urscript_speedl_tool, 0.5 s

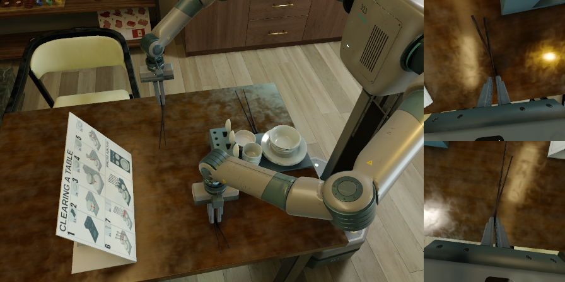R -195 979 1018, 3 100 -8, -99 2 -16, 5. L 27 981 491, 2 100 -9, 99 0 17, 12. Base. Camera 1039, 1 77 64, 100 -2 0

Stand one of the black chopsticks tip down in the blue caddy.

speedl(in_tool([0.068, -0.059, -0.067, 0.45, 0.00, 0.55]), a=5) # right
rq_move(255) # right
speedl(in_tool([-0.001, 0.000, 0.000, 0.00, 0.00, 0.00]), a=5) # left
rq_move(231) # left
set_base([0.000, 0.000, 0.000])
